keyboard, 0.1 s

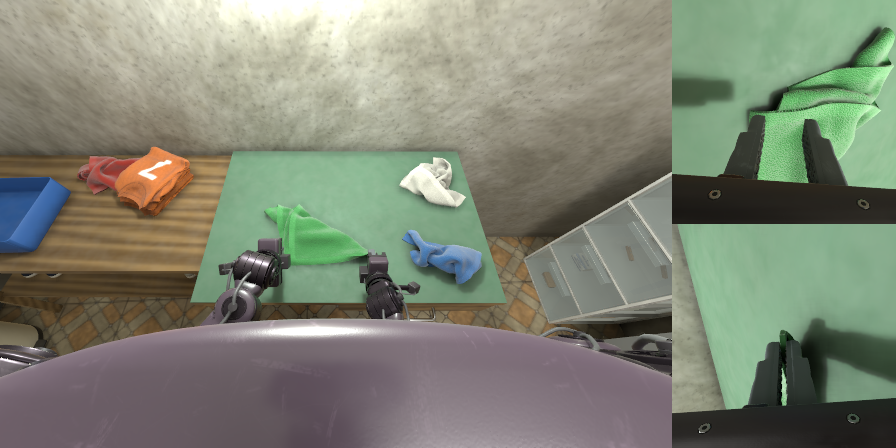R 107 697 293, -1 57 82, 1 82 -57, 4. L -156 646 267, 0 87 50, -1 -50 87, 30. Base. Head 0 60. Camera 730, 0 87 50, 100 0 0

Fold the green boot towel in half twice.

R> x4 L> a3 r2 k2
